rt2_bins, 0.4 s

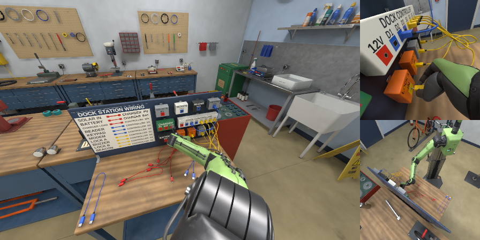R 412 -659 95, 54 -46 -70, -77 -61 -19, 0, tips 12 37 123, 16 59 125, 7 45 63, -10 43 56. Base. Head -60 36. Camera 94 -75 750, 41 -70 -58, -86 -50 0

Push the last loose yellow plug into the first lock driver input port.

0 131 125 128 131 126 124 255 129 133 123 129 124 123 128 128 128 128 128 128 128 128 128 128 128
